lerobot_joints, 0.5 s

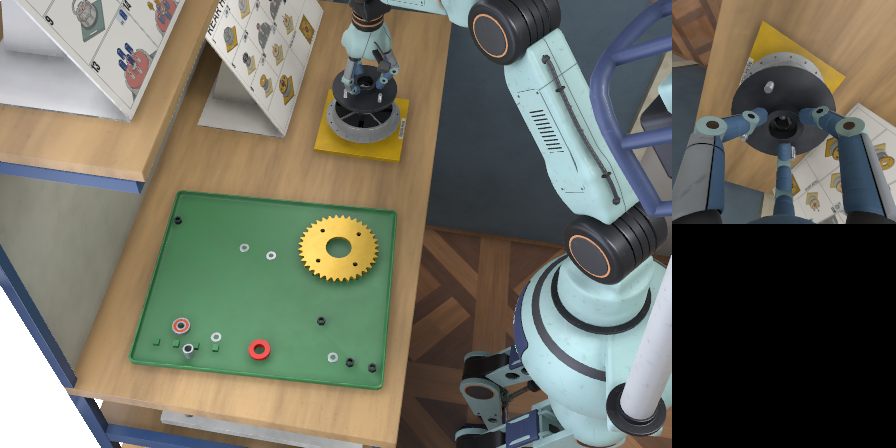R joints 41 33 78 5 64 -43, 426 -380 137, 0 -1 -100, 100 -1 0, 41, tips 0 -29 146, 23 13 146, -25 14 146. Torso joints 274. Base. Camera 290 795 1255, 9 -59 -81, -98 -17 1
{"j1.pos": 41.4, "j2.pos": 32.6, "j3.pos": 77.8, "j4.pos": 5.2, "j5.pos": 63.6, "j6.pos": -43.0, "grip.pos": 29, "thumb_x.pos": 0.0, "thumb_y.pos": -29.3, "thumb_z.pos": 145.9, "index_x.pos": 23.5, "index_y.pos": 13.4, "index_z.pos": 145.8, "middle_x.pos": -24.9, "middle_y.pos": 14.3, "middle_z.pos": 145.7, "t1.pos": 274.1, "forward.pos": 0.0, "left.pos": 0.0, "turn_left.pos": 0.0}

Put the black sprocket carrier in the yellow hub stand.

{"j1.pos": 41.2, "j2.pos": 34.2, "j3.pos": 79.5, "j4.pos": 5.4, "j5.pos": 60.2, "j6.pos": -43.2, "grip.pos": 18, "thumb_x.pos": 0.0, "thumb_y.pos": -5.3, "thumb_z.pos": 135.3, "index_x.pos": -3.8, "index_y.pos": -3.3, "index_z.pos": 129.8, "middle_x.pos": 3.6, "middle_y.pos": -4.0, "middle_z.pos": 128.7, "t1.pos": 274.2, "forward.pos": 0.0, "left.pos": 0.1, "turn_left.pos": 0.0}
